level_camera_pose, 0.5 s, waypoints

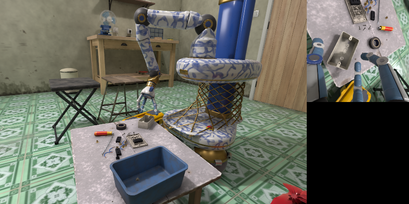R -58 334 926, -29 80 -52, -92 -8 39, 69, tips 0 -94 142, 14 9 147, -15 8 147. Camera 417, 1 29 96, 100 -3 0
R485583482471580448408492539069t500500500i500500500m500500500

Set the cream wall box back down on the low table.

R487569486471580448408492539071t500497498
